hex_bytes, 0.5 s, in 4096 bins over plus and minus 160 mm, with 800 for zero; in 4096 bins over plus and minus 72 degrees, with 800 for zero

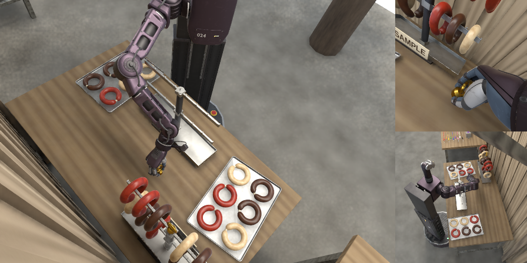R -26 1074 429, 13 98 -15, -68 -2 -73, 18, tips 14 22 104, 21 52 105, 6 54 105, -9 36 47, -18 35 43. Base. Camera 1158, 10 86 50, 99 -12 0

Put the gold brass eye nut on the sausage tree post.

AA370629B80697D54AF468008008008008008007F77F47F6800800800800800800800800800
